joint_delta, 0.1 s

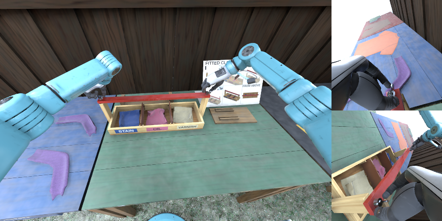R joints 83 36 -62 50 105 -78 -94, 636 -271 1008, 34 4 -94, -10 100 0, 12, tips 15 28 125, 15 66 126, 6 44 74. L joints 86 19 -74 60 36 -113 139, 639 281 1007, 32 8 -94, 24 -97 0, 12, tips 15 -28 124, 15 -66 126, 6 -43 75. Torso joints 316. Base. Head -5 45. Camera 146 -7 1374, 70 -6 -71, -9 -100 0

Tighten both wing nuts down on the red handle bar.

R499505497514494508517501t499499500i500500500m500500500 L498508499516500504493499t500500500i500500500m499500500
